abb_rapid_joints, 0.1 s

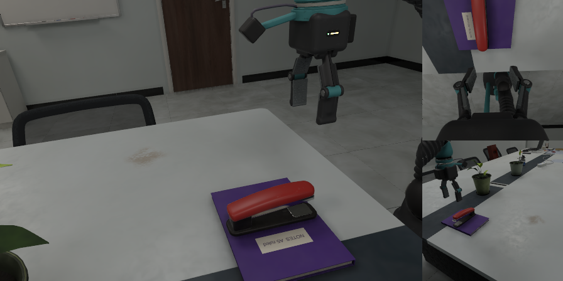R joints -12 5 66 0 109 12, 476 86 186, 0 0 -100, 0 -100 0, 68. Torso joints 136. Camera 704 464 352, -16 -88 -45, -97 22 -8
MoveAbsJ [-11.7,4.7,66.5,-0.1,108.9,11.7], vmax, fine, tool0;
g_MoveTo 67.9;
Set_torso [136.2];

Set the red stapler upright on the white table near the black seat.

MoveAbsJ [-12.9,6.6,70.6,0.0,102.8,12.9], vmax, fine, tool0;
g_MoveTo 68.0;
